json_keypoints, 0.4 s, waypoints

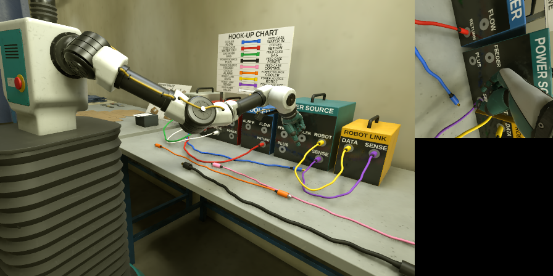R 569 -650 112, 12 -48 -87, 95 32 -5, 11, tips 15 28 125, 16 66 126, 6 43 74, -10 40 66, -21 39 60. Base. Camera -378 -811 377, 82 50 -28, 53 -85 3
{"arm": {"points": [555.2, -592.7, 216.9, 554.6, -655.0, 113.2, 584.3, -645.0, 111.7], "thumb": [15.4, 28.2, 124.5], "index": [15.5, 65.9, 125.6], "middle": [6.4, 43.4, 74.3], "ring": [-9.9, 40.4, 66.1], "little": [-21.5, 38.8, 59.9]}, "base": [0.0, 0.0, 0.000]}

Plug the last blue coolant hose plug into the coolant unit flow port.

{"arm": {"points": [551.0, -631.3, 181.9, 541.8, -683.8, 73.2, 572.6, -679.6, 73.1], "thumb": [15.9, 27.9, 124.7], "index": [15.4, 66.3, 125.6], "middle": [6.4, 43.7, 74.1], "ring": [-10.0, 40.6, 65.2], "little": [-21.1, 39.2, 59.5]}, "base": [0.2, 0.0, 0.000]}
